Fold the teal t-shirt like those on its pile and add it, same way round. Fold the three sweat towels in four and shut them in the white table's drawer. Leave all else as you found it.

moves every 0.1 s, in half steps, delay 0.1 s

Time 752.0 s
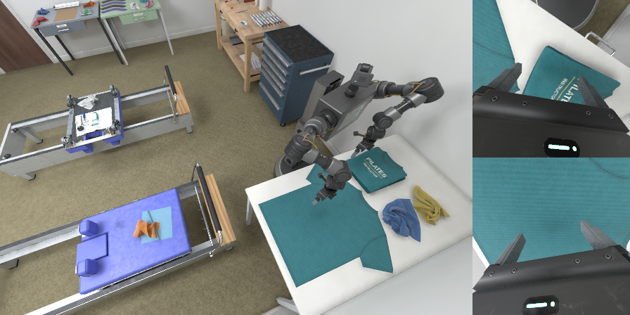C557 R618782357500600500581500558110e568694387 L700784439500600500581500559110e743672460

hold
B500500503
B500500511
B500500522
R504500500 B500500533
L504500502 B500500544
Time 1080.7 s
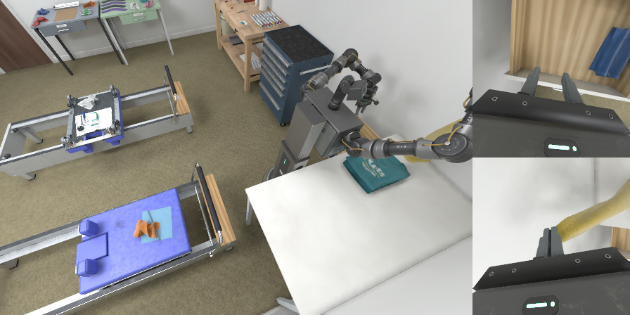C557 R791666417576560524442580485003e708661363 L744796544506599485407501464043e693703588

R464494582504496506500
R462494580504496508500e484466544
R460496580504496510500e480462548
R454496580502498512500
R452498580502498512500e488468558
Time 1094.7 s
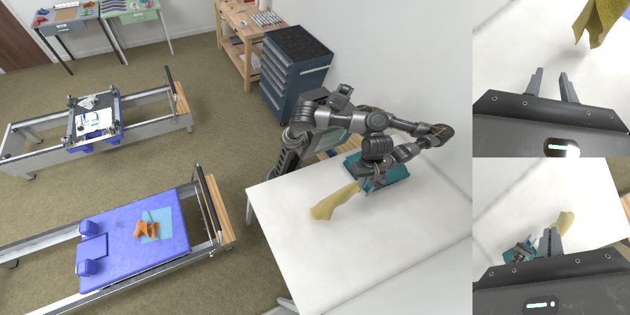C557 R627695337514595473401513491002e563643390 L678777361453567442428509569033e769715420

R498498492496468508500e500504488 L484498502496498506500
R498498492496470508500 L484500502496498506500
R498500492496470510500 L484500502496498506500
R500500494496468510500 L482500502496498506500
R500500496496468508500 L482500502496498506500e494506492
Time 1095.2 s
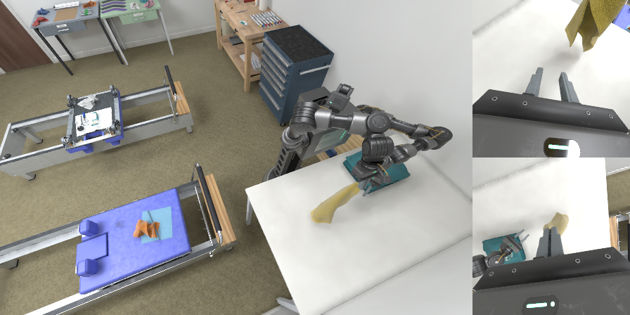C557 R626694335514595473407504464002e564644389 L674777361451562439427508567033e768719418

R500502496498470508500 L482500502496498506500e496510494
R498504494500470510500e508502492 L482500502496498508500
R500508494502468510500 L482500502496498508500
R502514496502468510500 L484500502496498508500
R500516496502470510500 L482498500496498508500
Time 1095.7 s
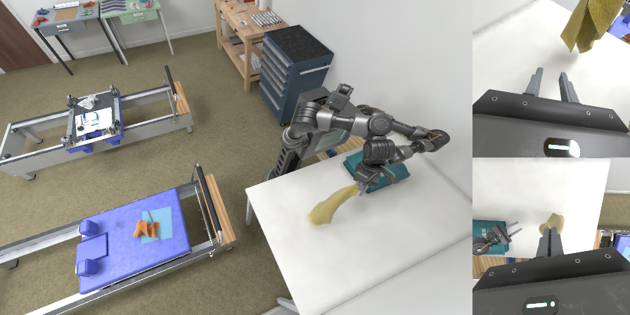C557 R626695333514596476421496439002e566644388 L669777362448557436425505566033e767723416

R498518496502470510500 L480500502496498508500
R498520496502470510500 L480500502496498508500
R498522496502470510500 L482500502498496508500
R500524496502468510500e506510478 L480500502498498508500
R500524496502470510500e506514472 L480500502496498506500
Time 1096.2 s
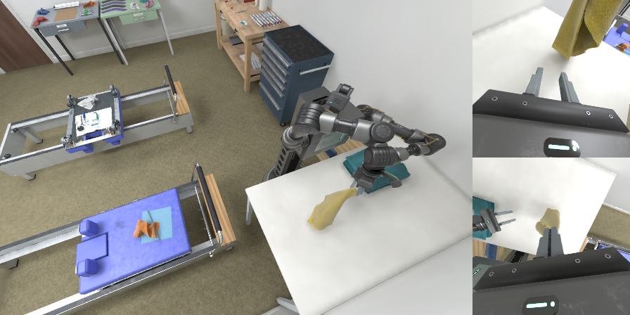C557 R626700332511598481440491420002e568644387 L664777362446551433423502564033e766729414

R500520496502474508500 L484500500496498506500
R500514498502482506500 L488500500
R500506502
R500502502
R500500500500498500500
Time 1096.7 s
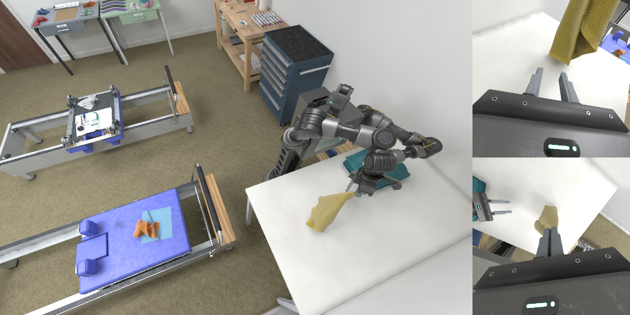C557 R626705331508598485457489410002e570646383 L661777362445548432422500563033e764733413

R500500500
hold
hold
hold
hold
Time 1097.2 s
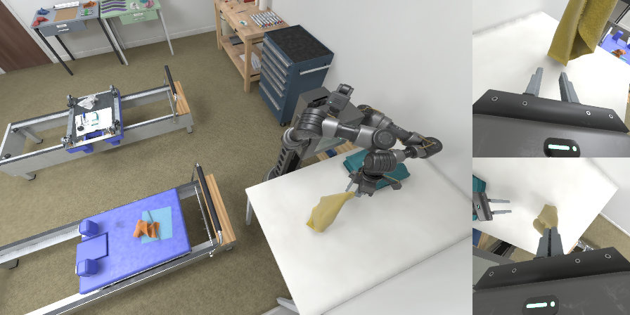C557 R626705331508598485458489410002e570646382 L661777362445548432422500563033e764733413

hold
hold
hold
hold
hold
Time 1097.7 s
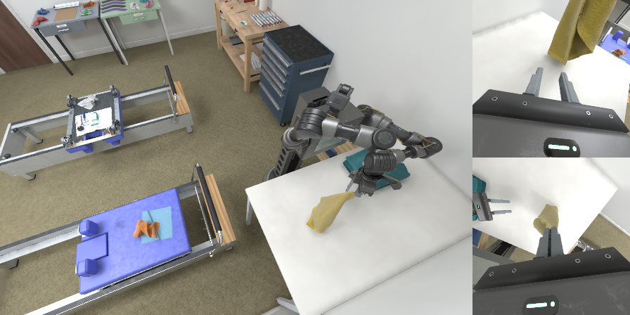C557 R626705331508598485458489410002e570646382 L661777362445548432422500563033e764733413

hold
hold
hold
hold
hold
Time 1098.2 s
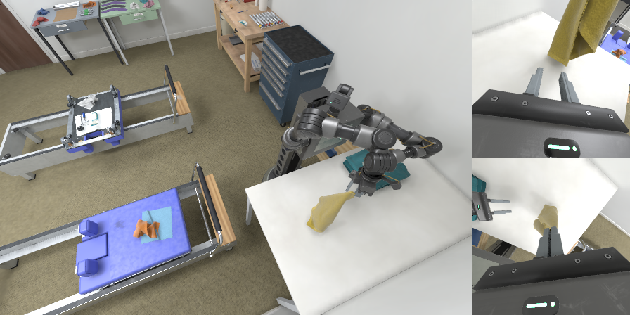C557 R626705331508598485458489410002e570646382 L661777362445548432422500563033e764733413

hold
hold
hold
hold
hold
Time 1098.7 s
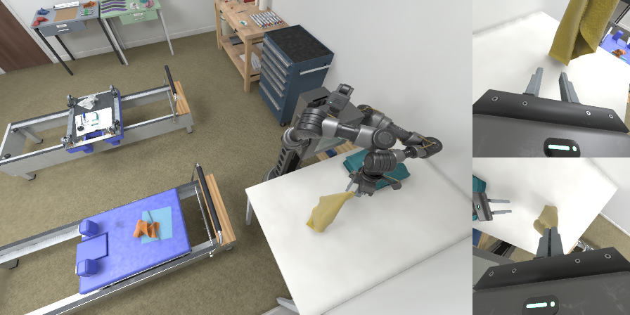C557 R626705331508598485458489410002e570646382 L661777362445548432422500563033e764733413

hold
hold
hold
hold
hold
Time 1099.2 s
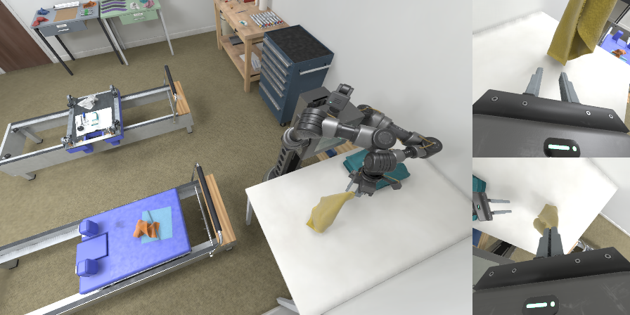C557 R626705331508598485458489410002e570646382 L661777362445548432422500563033e764733413

R500498500500504500500 L498502500
R500498500502510498500 L498504500
R500498500502516498500 L496506498498500502500
R498498500502520498500 L496508496
R500498500502520496500 L496510496
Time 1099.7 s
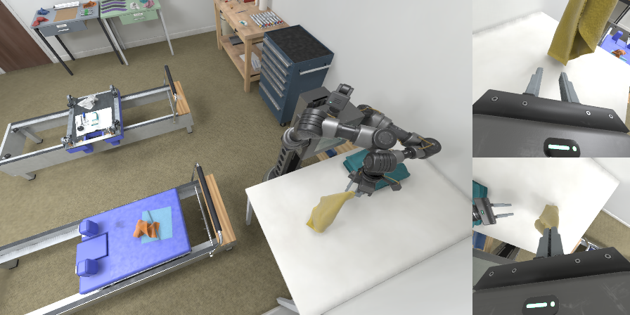C557 R626705331508599485450491414002e570646382 L660778362444547431422500563033e764735413

R500498500502522496500 L496510496
R498498500502522496500 L496510496
R498498500502524498500 L496510496
R498496500502524498500 L496510498
R500496500502524496500 L496510498
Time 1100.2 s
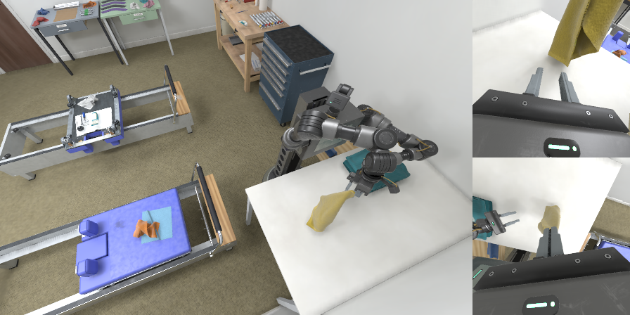C557 R626704331508599485434494425002e570647381 L659781361444547431422500563033e764740413

R500498502502522496500 L496510496
R498498500502522496500 L496510496
R496498500502522498500 L496510498
R498498500502522498500e500496506 L496510498
R500498500502522496500e502492512 L496510496
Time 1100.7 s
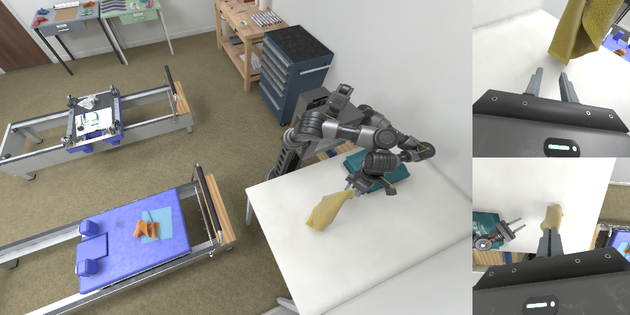C557 R625704331508599485420497440002e570648380 L658783360444547431422500563033e763744412

R500496500502524496500 L496510496
R500496502500524496500 L496510498
R498498500500522498500 L498510496
R498498500502518498500 L498508496
R500498500502512498500 L498506498
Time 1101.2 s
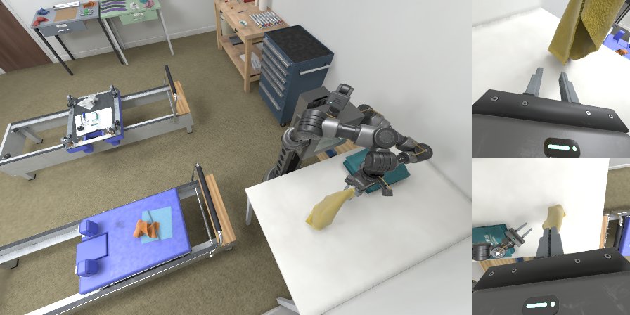C557 R625703331508598485410500457002e570647381 L657786359444547431422500563033e762747412

R500498500502508498500
hold
hold
R500500502
hold
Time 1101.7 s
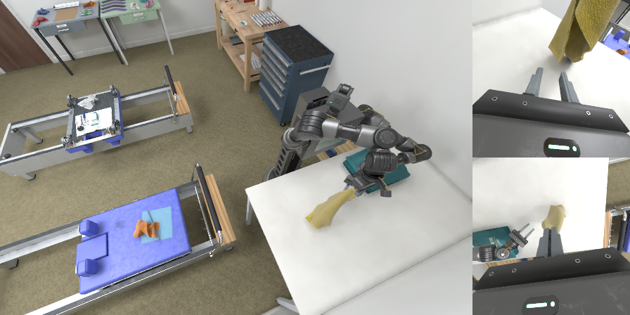C557 R625703331508599485408502461002e570647381 L657787359444547431422500563033e762748412

hold
hold
hold
hold
hold
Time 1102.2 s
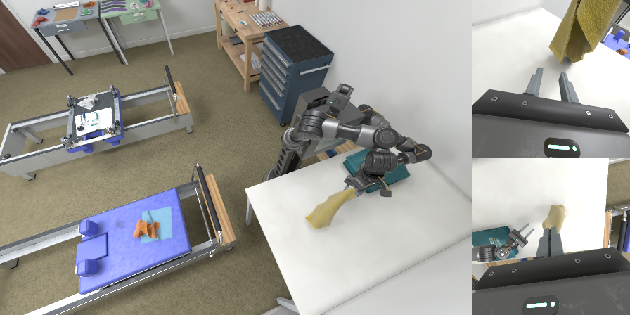C557 R625703331508599485408502461002e570647381 L657787359444547431422500563033e762748412

hold
hold
hold
hold
hold
hold
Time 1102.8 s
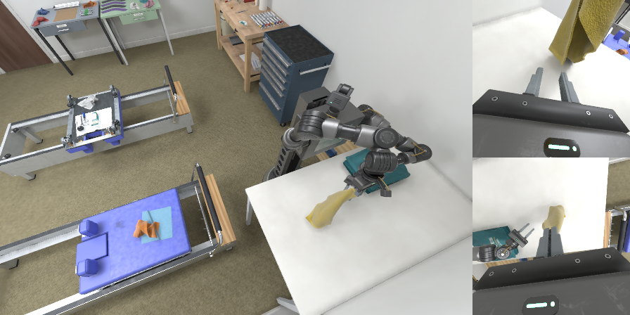C557 R625703331508599485408502461002e570647381 L657787359444546431422500563033e762748412

hold
hold
hold
hold
hold
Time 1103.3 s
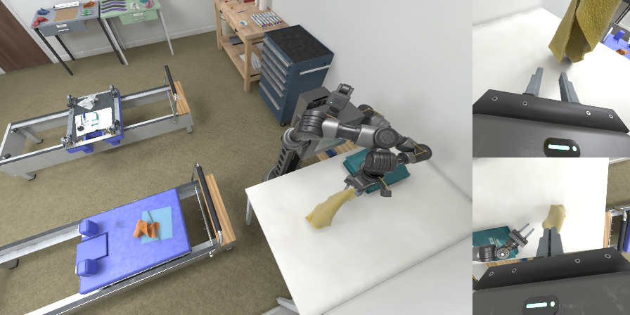C557 R625703331508599485408502461002e570647381 L657787359444546431422500563033e762748412

hold
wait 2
L492504496498496502500
L482510492498494502500e482522488
L472518488496492502500e470540484
L464522482496490504500e462556484
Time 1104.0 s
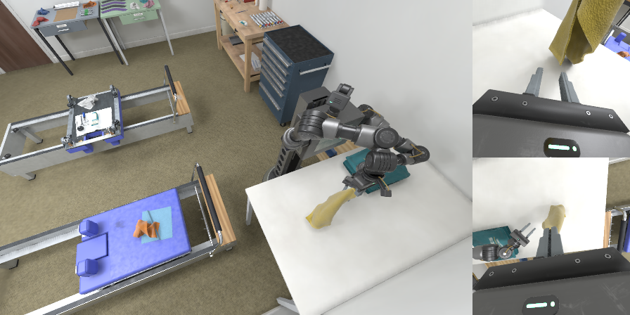C557 R626703331508599485408502461002e570647381 L655788358446545429421500561033e760751411

L460524480494488504500e456574490
L460522480494488504500
L462522482494488504500
L464522482494488504500
L470518486494490504500
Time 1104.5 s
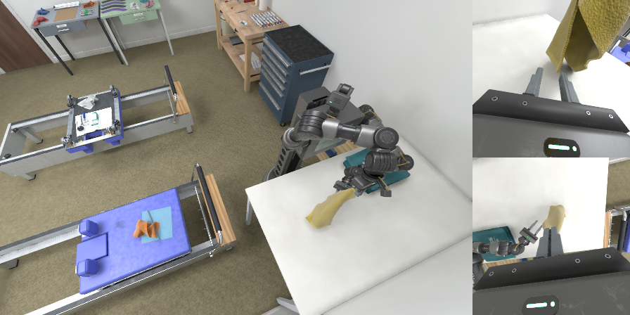C557 R625703331508599485408502461002e570647381 L644794352452540422415500552033e749768409

L478512490496492502500
L488506494
hold
hold
hold
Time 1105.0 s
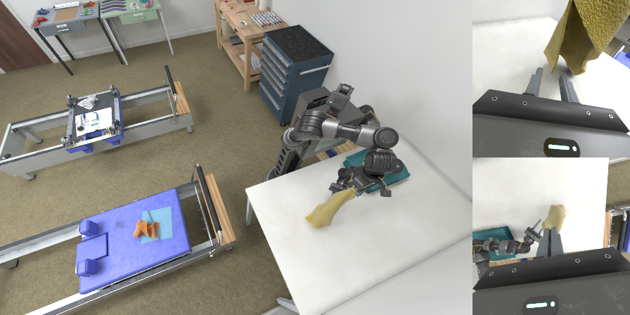C557 R625703331508599485408502461002e570647381 L640797350455538419412500548033e741779410

L498502498502500500500
L496504492504500498500
L490506486506502496500
L488508482508502496500
L488510480508504496500
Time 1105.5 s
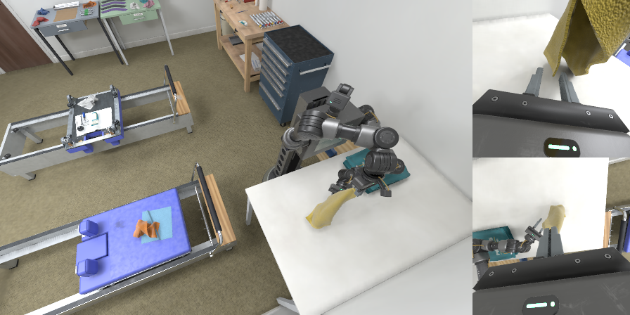C557 R625703331508599485408502461002e570647381 L639798348455541420413500549033e740776408

L490512480510504494500
L490508482510502494500
L488508484510502494500
L492508484508502496500
L494506488506502496500
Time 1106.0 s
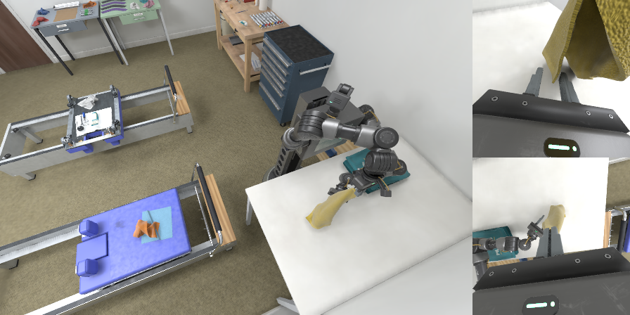C557 R625703331508599485408502461002e570647381 L636800343455549425414500551033e736770401

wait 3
L500500500
hold
L500500500500500500467
hold
hold
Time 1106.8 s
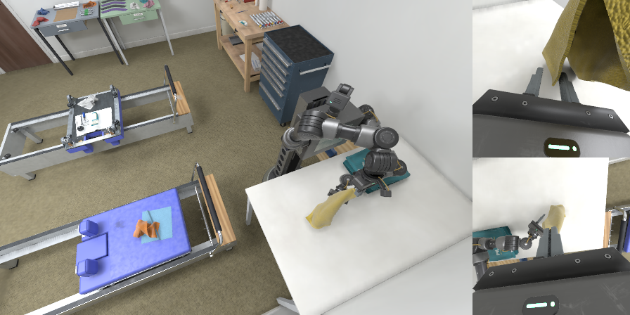C557 R625703331508599485408502461002e570647381 L636801342456551426414500551033e734768400

hold
hold
hold
hold
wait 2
R496500500500506500500 L504496502502502498500
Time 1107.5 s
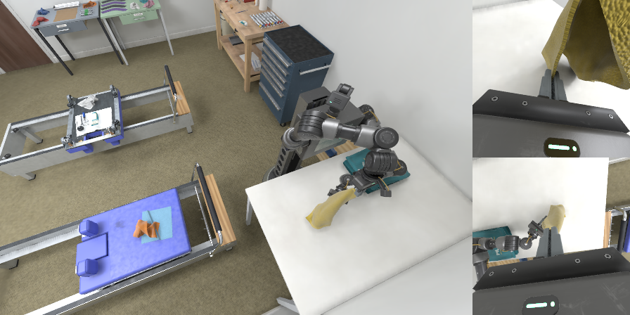C557 R625703331508599485408502461002e570647381 L636801342456551426414500552003e734768400

R490500498500512498500 L508492506504504496500
R482500498500520496500 L512486508506506494500
R476500498502526496500e480500508 L514482510508508492500
R472502498502530496500e482496514 L518478512508510490500
R472502498502530496500e478498510 L518476514510510490500
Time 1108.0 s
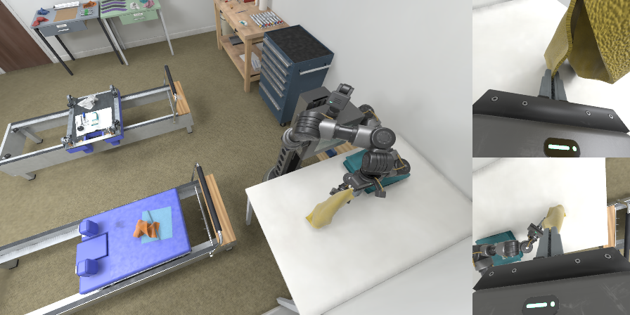C557 R622703331508598485404504473002e567647381 L638798344455555430416501555003e736763398

R472502500502530496500 L520474514510508490500
R470502498502530496500 L518474514510508490500
R468504498502530496500 L518474514508510490500
R468504498502530496500 L518470512508510490500
R468506500502528496500 L518468514510510490500
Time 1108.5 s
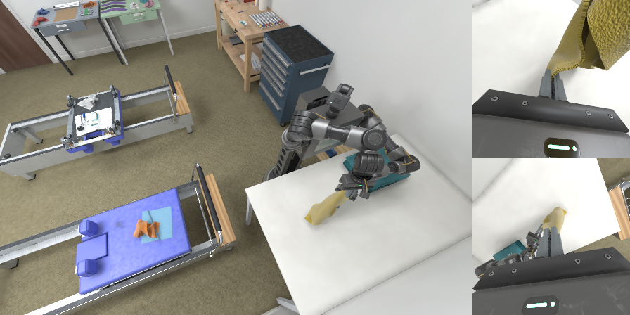C557 R614704330508598484400508500002e560648381 L643791347455565439421503562003e738748394

R466506500504528496500 L520466516510510490500
R462508498504530498500 L520466516510512490500
R462512498504530498500e478504506 L518464518510514490500
R460516500504530498500e476500512 L518462518510514488500
R458516502506530498500e472504508 L520458520508514488500
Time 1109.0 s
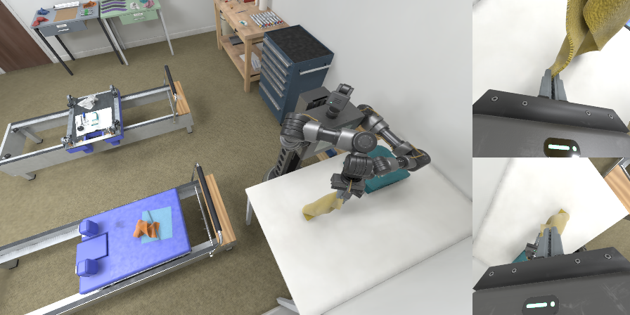C557 R605706329507599485404511526002e553650381 L648783351455573449428504569003e740734394

R456518502506528498500e470508500 L518454520508514490500
R456522500504528498500 L518454522510514490500
R456524498504530500500 L516454520510514488500
R456524498504530500500 L516452520510514488500e500434510
R458526500506530498500 L516450520510512488500e500424514
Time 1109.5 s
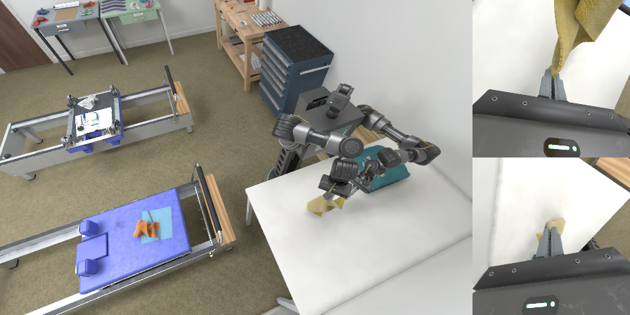C557 R594712329505599488414511551002e545652381 L653771357457581460437505578003e742719395

R460526502506530498500 L514448520510512488500e498418518
R460528502506528500500 L512448520510514488500e494426518
R460532502506528502500 L512446520510514488500e490424522
R460534502506530502500 L512444518510512488500e486420526
R462536504506528502500 L510444518510512488500e482426524
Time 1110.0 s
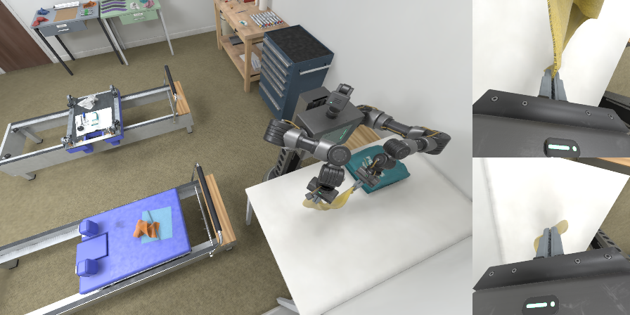C557 R583719329503600492431508571002e537657379 L656758362462588473447504585003e740700400

R462538504506528500500 L508444520510512488500e478434522
R464542504506528500500 L508444518510512488500e476428528
R466544502506526502500 L508444518508512488500e472430530
R468542502506524502500 L506444516508510488500e470442526
R474534502506520502500 L504454514508508490500e472450524
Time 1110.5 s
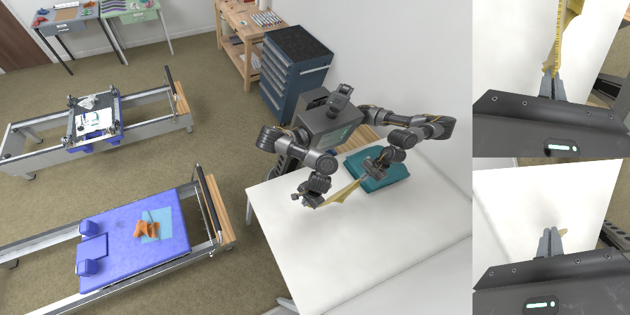C557 R574730330501600497450503587002e529663376 L659743366470594484456502590003e735681407

R482524502504516500500 L502468510506506494500e478456524
R492512502 L502482506e488472516
R498504502
L502500500500502500500
hold
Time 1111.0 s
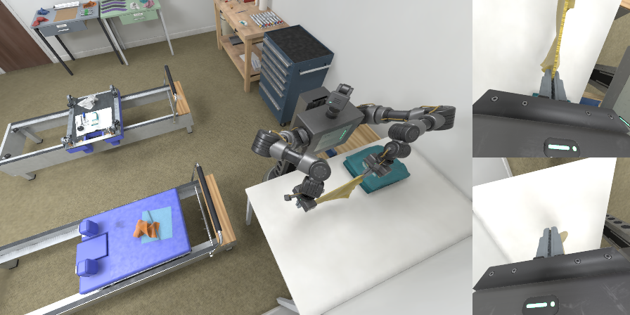C557 R569736330500600500460500592002e526667374 L659736369474596489460500592003e730672411

L500500500
hold
hold
hold
hold
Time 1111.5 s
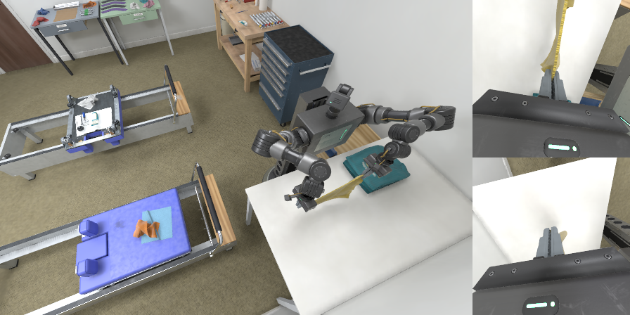C557 R569736330500600500460500592002e526667375 L659736369474596489461500592003e730672411

hold
hold
hold
hold
hold
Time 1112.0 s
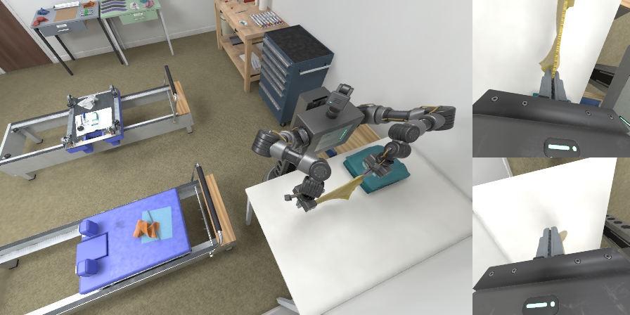C557 R569735330500600500460500592002e526667375 L659736369474596489461500592003e730672411

R500500500498494500500
R502500500498486500500 L502500500502500498500
R502498500496476498500 L500500500502500496500
R502498502494470496500 L500498500502500496500
R500500502494466496500 L500498502502500496500
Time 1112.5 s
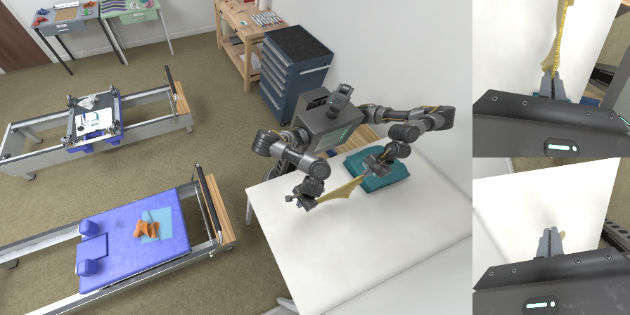C557 R570735330501600498452502587002e525667375 L659736368476596490461500592003e729671411

R502500502494466496500e484504512 L500498502502500496500
R504500500494464496500 L500500502502500494500
R504500500494464496500
R502500502494464496500 L500498500502502496500
R502500502494464496500 L500498500502502496500
